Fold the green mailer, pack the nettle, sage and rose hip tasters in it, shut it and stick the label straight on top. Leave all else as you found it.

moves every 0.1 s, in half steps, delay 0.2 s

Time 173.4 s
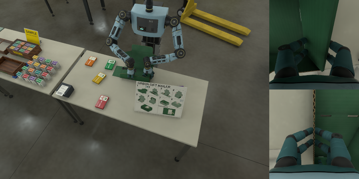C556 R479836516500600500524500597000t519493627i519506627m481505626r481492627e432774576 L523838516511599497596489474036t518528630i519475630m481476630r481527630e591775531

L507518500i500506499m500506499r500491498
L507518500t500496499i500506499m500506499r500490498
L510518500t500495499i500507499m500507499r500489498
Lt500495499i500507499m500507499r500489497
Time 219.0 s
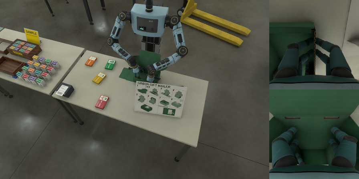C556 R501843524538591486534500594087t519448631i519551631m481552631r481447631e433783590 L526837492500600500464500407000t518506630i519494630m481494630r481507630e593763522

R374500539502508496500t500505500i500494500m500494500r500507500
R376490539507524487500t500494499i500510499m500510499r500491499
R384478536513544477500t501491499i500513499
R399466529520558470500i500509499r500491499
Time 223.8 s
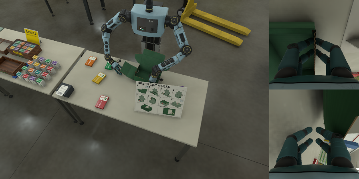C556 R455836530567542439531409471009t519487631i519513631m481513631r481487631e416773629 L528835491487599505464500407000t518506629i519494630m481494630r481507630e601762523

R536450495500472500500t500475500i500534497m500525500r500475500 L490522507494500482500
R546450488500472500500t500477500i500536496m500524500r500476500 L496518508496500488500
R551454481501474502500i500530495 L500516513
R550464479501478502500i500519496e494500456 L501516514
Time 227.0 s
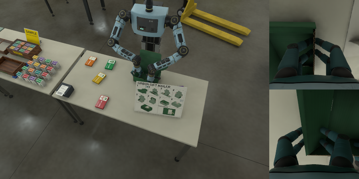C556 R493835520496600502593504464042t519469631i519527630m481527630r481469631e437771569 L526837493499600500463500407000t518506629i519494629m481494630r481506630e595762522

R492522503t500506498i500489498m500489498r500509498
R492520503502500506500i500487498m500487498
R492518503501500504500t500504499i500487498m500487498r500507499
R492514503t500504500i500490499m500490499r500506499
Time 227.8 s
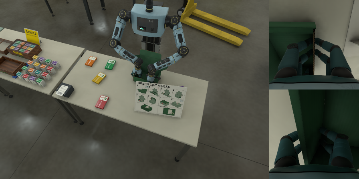C556 R491841520487599505592514464027t519478630i519521630m481521630r481479630e442772567 L526837493499600500463500407000t518506629i519494629m481494630r481506630e595762522

R496506501501500502500t500506499i500488497m500488497r500511497
Rt500507498i500487496m500487496r500512496
Ri500486495m500486495r500514495
Rt500508497i500485495m500485495r500515495
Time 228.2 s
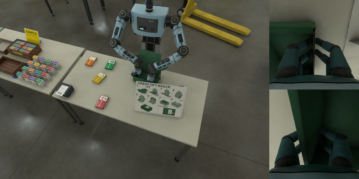C556 R490841521487599505592514464023t519480630i519519630m481519630r481480630e441771567 L526837493499600500463500407000t518506629i519494629m481494630r481506630e594762522

Rt500509497i500484494m500484494r500516494
Rt500510497i500483494m500483494r500517494
Ri500483493m500483493r500518493
Rt500510497r500518493
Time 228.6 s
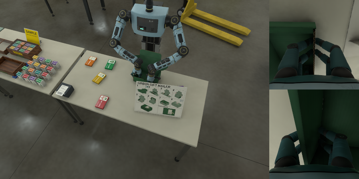C556 R490841521487599505592514464019t519482629i519517629m481516629r481481629e441771567 L526837493499600500463500407000t518506629i519494629m481494630r481506630e594762522

Rt500509496i500486494m500486494r500518493
Rt500509497r500517493
Rt500513496i500487495m500487495r500522491
Rt500513495i500488495m500488495r500522490
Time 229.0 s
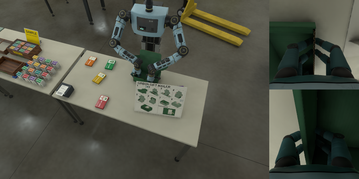C556 R489842521486599505592515464006t519486628i519508626m481508626r481486628e441771567 L526837493500600500463500407000t518506629i519494629m481494630r481506630e595762522

Rt500514494i500487494m500486494r500523489
R506502498t500514494i500485493m500485493r500524488
R502504499498498494500t500515493i500484492m500484491r500525486
R498504501496498488500i500483492m500483491r500526486
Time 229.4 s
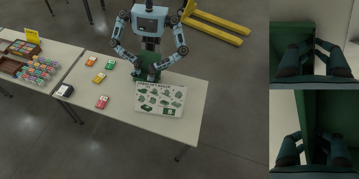C556 R489842521486599505592515464004t519487628i519507627m481507627r481487628e441771567 L526837493500600500463500407000t518506629i519494629m481494630r481506630e595762522

R494504502495500484500t500516492i500482490m500482490r500527485
R492504503495500484500t500516492i500480489m500481489r500528484
R492506503496500488500t500516492i500478487m500479487r500528483
R494506502t500516492i500477486m500477486r500528483
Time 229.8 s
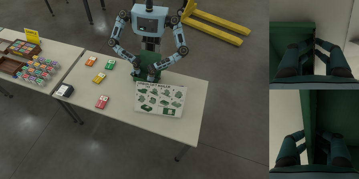C556 R489842521493600503593508464003t519488628i519508628m481508628r481488628e438772569 L526837493499600500463500407000t518506629i519494629m481494630r481506630e594762522

hold
hold
R496508501
R496512501
R496514501
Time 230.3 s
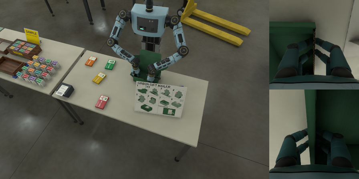C556 R489842521497600501593503464003t519489628i519509628m481508628r481489628e435772571 L526837493499600500463500407000t518506629i519494629m481494630r481506630e594762522

R496516501t500512495i500481490m500482490r500521489
Rt500504498i500493497m500494497r500508497
Rt500499500i500501500m500501500r500499500
Rt500497500i500503500m500503500r500497500
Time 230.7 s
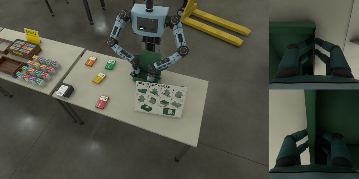C556 R489842521497600501593503464004t519489628i519509628m481509628r481489628e435772571 L526837493499600500463500407000t518506629i519494629m481494630r481506630e594762522

Rt500497500r500497500
hold
Rr500499500
hold
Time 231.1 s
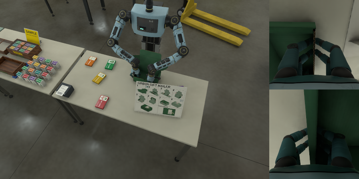C556 R488844521497600501593504464010t519486627i519513628m481512628r481486628e436772571 L526837493499600500463500407000t518506629i519494629m481494630r481506630e594762522

R500496500
R498472501497500492500
R498442501493500485500
R496422501492500476500
R496418501491500472500t500493503i500505502m500505502r500494503
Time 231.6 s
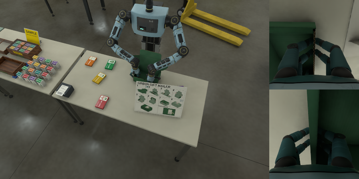C556 R488841521499600500593501464011t519486627i519513628m481513628r481486628e435772572 L526837493499600500463500407000t518506629i519494629m481494630r481506630e595762522

R492428503491500472500t500494504i500508503m500508503
R490442503492500476500t500499503i500506503m500506503r500498503
R486462505494500482500t500503499i500493498m500493498r500507498
R486480505495500486500t500504500i500496500m500496500r500503500
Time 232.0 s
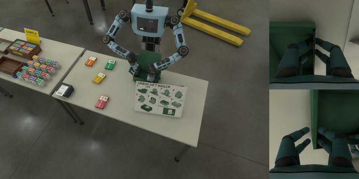C556 R487827522515599494592484464022t519480631i519518630m481518630r481481630e425769577 L526837493499600500463500407000t518506629i519494629m481494630r481506630e595762522

R488494504497500490500t500504499i500493498m500494498r500506498
R492502503500500493500t500512496i500484493m500484493r500516493
Rt500502500i500497500m500497500r500503500
Rt500507498i500488496m500488496r500511496
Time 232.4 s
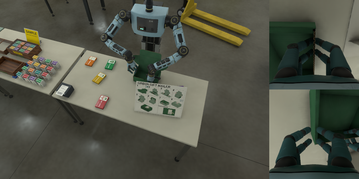C556 R485824522523597491590476465011t519486630i519513630m481513629r481487629e420767582 L526837493499600500463500407000t518506629i519494629m481494630r481506630e595762522

Rt500495503i500508504m500508504r500493504
hold
Ri500509503r500493503
hold
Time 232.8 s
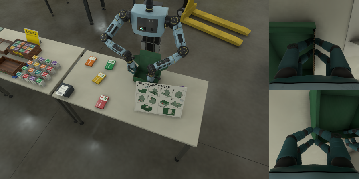C556 R485824523524597491590475465002t519489630i519507629m481509629r481491629e420767583 L526837493499600500463500407000t518506629i519494629m481494630r481506630e595762522

R502502499
R505504496
R508506497
R508508497
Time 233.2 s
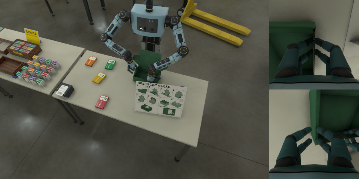C556 R485824522524597491590475465012t519486631i519514631m481514631r481486631e420767583 L526837493499600500463500407000t518506629i519494629m481494630r481506630e595762522

R504510499
R503510500
R501512502
R500512500
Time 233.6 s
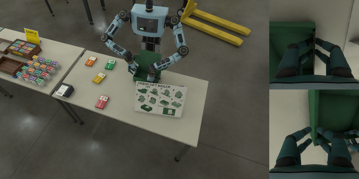C556 R486825522524597491590475465012t519486631i519514631m481514631r481486631e421768582 L526837493499600500463500407000t518506629i519494629m481494630r481506630e595762522

R500514500
R500516500m500499500
R500518500
R498516501i500498500
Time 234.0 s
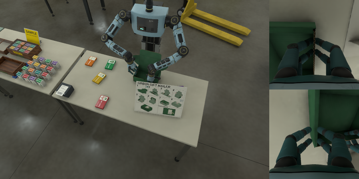C556 R486827522524597491590474465014t519486631i519516631m481516631r481486631e421768582 L526837493499600500463500407000t518506629i519494629m481494630r481506630e594762522

R497512502i500497500m500497499
Ri500496500m500496499
hold
Ri500495499m500495498
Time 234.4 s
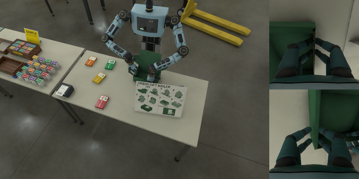C556 R487829522524597491590474465015t519486631i519517632m481517632r481486631e422769582 L526837493499600500463500407000t518506629i519494629m481494630r481506630e594762522

hold
Ri500494498
Rm500494498
Ri500494498
R498494501i500493498
R498488501i500493497m500494498
R500482500m500493498
R498478501
R494480502
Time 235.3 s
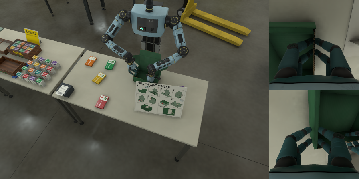C556 R487828522524597491590474465013t519486631i519515632m481515631r481486631e422769582 L526837493499600500463500407000t518506629i519494629m481494630r481506630e594762522

R491484504i500495498
R491494504500502500500i500498499m500498499
R494504505i500503501m500502501
R497510502i500504502m500504501
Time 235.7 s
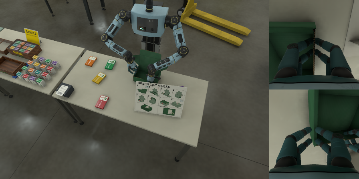C556 R486825522524597491590475465008t519486631i519510629m481510630r481486631e420768582 L526837493499600500463500407000t518506629i519494629m481494630r481506630e594762522

R498512501i500504502
R500514500m500504501
R500516500i500503501m500504502
R500520500m500504502
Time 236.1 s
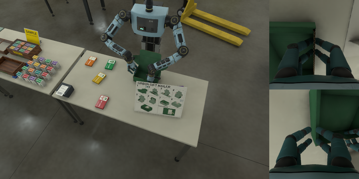C556 R485825523524597490590474464010t519486631i519512630m481512630r481486631e420768583 L526837493499600500463500407000t518506629i519494629m481494630r481506630e594762522

R500522500i500503502m500504502
R500526500m500505502
R500528500i500503502
Rm500505503
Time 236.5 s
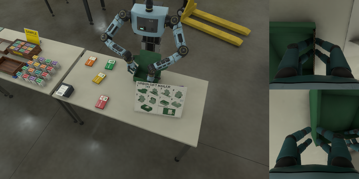C556 R485826523525596490590473465011t519486631i519513630m481512630r481486631e420768584 L526837493499600500463500407000t518506629i519494629m481494630r481506630e594762522

Ri500503503m500506503
Ri500503503
Rm500506504
Ri500504503
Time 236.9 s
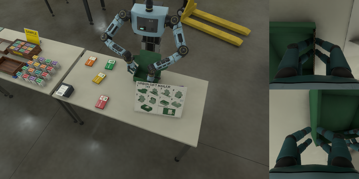C556 R485826523526596490589472465012t519486631i519514630m481513630r481486631e419768584 L526837493499600500463500407000t518506629i519494629m481494630r481506630e594762522

hold
Ri500504503m500507504
R500522500t500494500i500510503m500513504r500494500 Lt500484491i500525484m500525484r500475484
R486490511505500506500t500482500i500525502m500528502r500482500 Lt500494498i500509496m500509496r500491496
R467460523504500509500t500471500i500541500m500545499r500471500 Lt500501500i500499500m500499500r500501500
R437450543503498510500t500465500i500544497m500548495r500464500 Lt500503500i500497500m500497500r500503500
R409466565504496512500t500472499i500530497m500530496r500467499 Lt500505500i500496500m500496500r500505500
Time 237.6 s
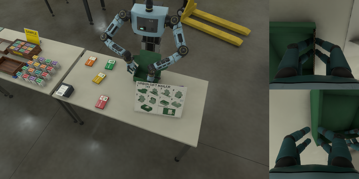C556 R484826524525596490590473464026t519479631i519521632m481521632r481480631e419768585 L526837493499600500464500407000t518507629i519494629m481494630r481507630e594762522

R390486580505494514500t500481499i500514498m500512499r500478499 Lt500515501i500486500m500485500r500515500
R382496586505494514500i500504500m500501501 L499490506i500486501m500485501r500514501
R382500586505494514500 L505448504t500509501m500489501r500510501
R383502584507496512500m500498501 L516408498500496500500t500505501i500493501m500494501r500506501
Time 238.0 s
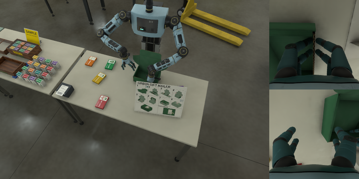C556 R470820533519598492592480466104t519442631i519562631m481564630r481443632e409761595 L526839493500600501464501407010t518514630i519487630m481487630r481513630e594763522

R382502583507496512500 L556404487500490500500t500515500i500484500m500485500r500516500
R383502584505496514500i500499500 L594430478500482500500t500526500i500474500m500474500r500526500
R383500584505496514500 L627462471500478500500t500534500i500465500m500465500r500535500
R385500583505496514500 L641482467502474499500t500524500i500472500m500473499r500528500
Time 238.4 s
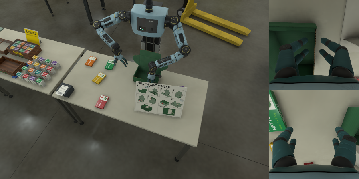C556 R449820548512599495594487468109t519438631i519563631m481562631r481438631e401749612 L529827493500600500466500406037t518527631i519474631m481474632r481526631e600758521

R384500582507496515500 L647492468502474499500t500514499i500483499r500517499
R390500577505494514500 L646494466502472499500m500493499
R423500554504496509500 L646496466502472499500
L646496466499474498500
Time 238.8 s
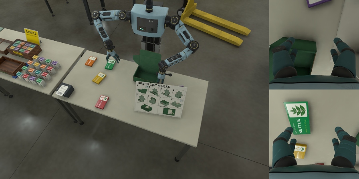C556 R428820562504600498595496470108t519438631i519562631m481562631r481438631e399733628 L552822487499600500480500402103t518560631i519440632m481441631r481559632e616752527

R489500509 L646496466499474498500
L637496468500474500500
L597496479
hold
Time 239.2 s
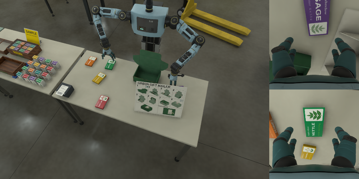C556 R418820569500600500596500472108t519438631i519562631m481562631r481438631e400726633 L578821481499600500496500400107t518562631i519438631m481438631r481562631e628746535

hold
hold
L500500503
hold
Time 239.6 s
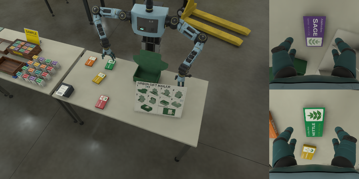C556 R418820569500600500596500472108t519438631i519562631m481562631r481438631e400726633 L590820478499600500504500400107t518562631i519438631m481438631r481562631e632744538

hold
R501498504 L502500503
hold
hold
hold
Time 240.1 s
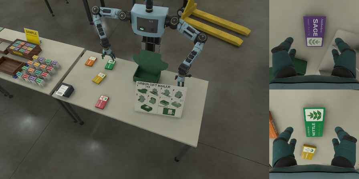C556 R418820569500600500596500472108t519438631i519562631m481562631r481438631e400726633 L590820478499600500504500400107t518562631i519438631m481438631r481562631e632744538

R501540502
R501580502
R501610504
R501612504
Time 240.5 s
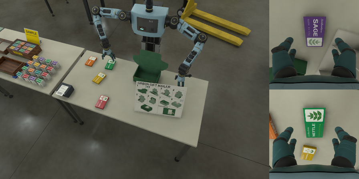C556 R418826569500600501596500471108t519438631i519562631m481562631r481438631e400729631 L590820478499600500504500400107t518562631i519438631m481438631r481562631e632744538

R501594504
R502566503
R502536503
hold
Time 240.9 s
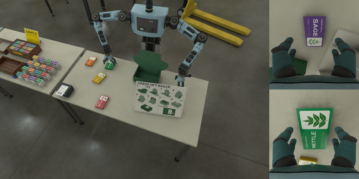C556 R418842569501600501596500471108t519438631i519562631m481562631r481438631e400738627 L590820478499600500504500400107t518562631i519438631m481438631r481562631e632744538

hold
Rt500506500i500494500m500494500r500506500
Rt500512500i500488500m500488500r500512500
Rt500512500i500488500m500488500r500512500
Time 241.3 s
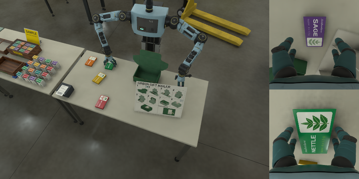C556 R418845570500600501596500472107t519438631i519562631m481562631r481439631e400741625 L590820478499600500504500400107t518562631i519438631m481438631r481562631e632744538

Rt500511500i500488500m500489500r500511500
Rt500501500i500498500m500498500r500501500
Rt500505501i500491501m500492501r500508501
Rt500511501i500483501m500484501r500516501
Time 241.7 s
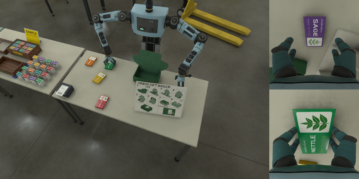C556 R418845570500600500596500472083t519451631i519550631m481550631r481450631e400741625 L590820478499600500504500400107t518562631i519438631m481438631r481562631e632744538

Rt500515500i500478500m500479500r500522500
hold
hold
Rm500480499r500519499
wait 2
R509456496500496500500 L502540503
R524414489500490500500 L504580502499498498500
R555408470500476500500 L505608504e475536484
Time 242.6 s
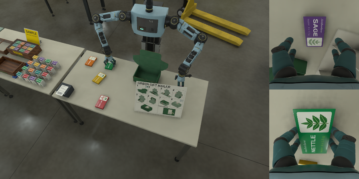C556 R418845570500600500596500471078t519454632i519548632m481547632r481454632e400741626 L590820478499600500504500400107t518562631i519438631m481438631r481562631e632744538

R589430452500464500500 L507610502
R612456439500454500500e503558442 L506592501
R620466433500450500500e508570421 L503568500t500493500i500506500m500506500r500494500
R620470430500448500500 L501538502t500487500i500513500m500512500r500488500
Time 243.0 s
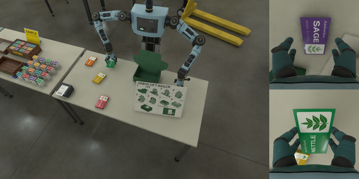C556 R426831565500600500599500483078t519454632i519548632m481547632r481454632e400738626 L591836478500600501504501400107t518562631i519438631m481438631r481562631e628749536

R620472430500448500500 Lt500487500i500512500m500511500r500488500
R619472429500446500500 Lt500488500i500512500m500511500r500489500
R618474424500444500500 L501500504500500500500t500494500i500505500m500510500r500496500
R615476420499440498500 Lt501500500i500499500m500499500r500496500
